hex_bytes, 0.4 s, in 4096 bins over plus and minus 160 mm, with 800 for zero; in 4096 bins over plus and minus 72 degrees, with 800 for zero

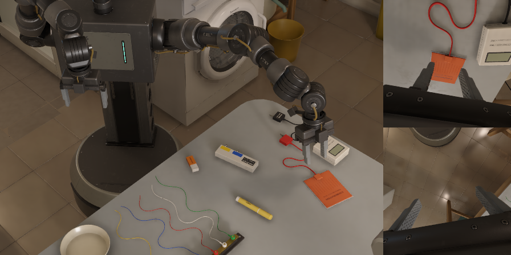R -359 1229 1366, 0 100 0, 100 0 -8, 110. L 354 1321 1204, 12 97 -23, 89 -1 45, 50. Camera 1402, -1 70 71, 100 2 0

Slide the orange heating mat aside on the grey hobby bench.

8078008038008008000007DE81E89E8038017F38AD
